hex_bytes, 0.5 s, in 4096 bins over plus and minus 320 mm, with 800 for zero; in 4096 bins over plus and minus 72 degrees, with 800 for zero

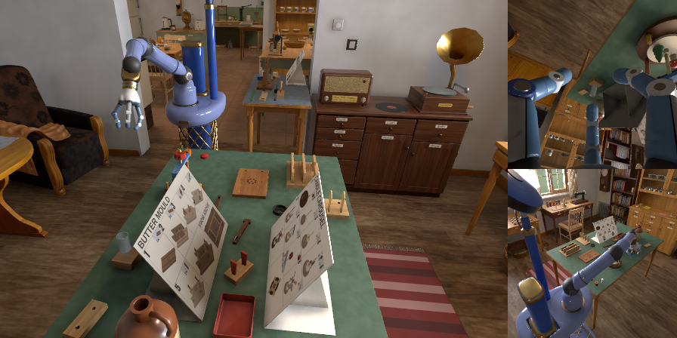R -519 496 1237, -5 87 -50, 99 -1 -13, 59, tips 0 -38 147, 33 19 147, -32 19 146. Base. Camera 801, 1 49 87, 100 -1 0

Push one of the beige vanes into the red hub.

8008008008008008009568008008008008008008008008008148FF806
